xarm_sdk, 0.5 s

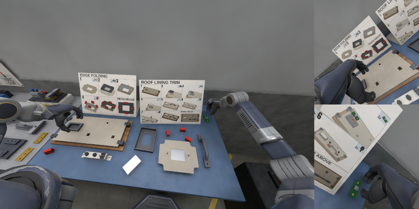R 647 -293 67, -1 0 -100, 100 9 -1, 22, tips 15 28 124, 23 65 125, 6 66 125, -10 40 66, -21 39 59. L 365 433 198, 0 1 -100, -100 0 0, 61, tips 15 -9 124, 24 -84 125, 7 -84 125, -10 -41 66, -21 -39 59. Base. Head 7 43. Camera 115 10 596, 72 9 -68, 12 -99 0
right.set_servo_cartesian([646.8, -292.6, 66.7, -179.4, 0.1, 95.4])
right.set_gripper_position(198)
right.move_thumb(15.0, 28.2, 123.6)
right.move_index(23.4, 65.4, 124.9)
right.move_middle(5.9, 65.6, 124.9)
right.move_ring(-10.0, 40.4, 65.9)
right.move_little(-21.3, 39.5, 59.1)
left.set_servo_cartesian([365.0, 432.9, 197.5, -179.8, 0.5, -89.8])
left.set_gripper_position(537)
left.move_thumb(14.6, -8.6, 124.0)
left.move_index(23.8, -84.4, 125.2)
left.move_middle(6.6, -83.9, 124.9)
left.move_ring(-9.8, -40.6, 65.7)
left.move_little(-21.2, -38.8, 59.3)
base.move(0.0, 0.0, 0.0)
head.move(6.9, 43.1)

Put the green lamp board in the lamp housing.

right.set_servo_cartesian([649.7, -288.8, 40.3, -179.9, 0.1, 95.8])
right.set_gripper_position(212)
right.move_thumb(14.6, 27.2, 123.8)
right.move_index(23.3, 66.3, 125.0)
right.move_middle(5.9, 66.4, 125.0)
right.move_ring(-10.0, 40.5, 66.4)
right.move_little(-21.0, 39.6, 59.0)
left.set_servo_cartesian([362.2, 427.7, 200.0, -180.0, 0.3, -90.0])
left.set_gripper_position(534)
left.move_thumb(14.6, -8.9, 123.7)
left.move_index(23.8, -84.4, 125.3)
left.move_middle(6.6, -83.8, 125.0)
left.move_ring(-9.9, -40.4, 65.0)
left.move_little(-20.6, -39.0, 58.7)
base.move(-0.1, 0.1, 0.0)
head.move(6.8, 43.1)
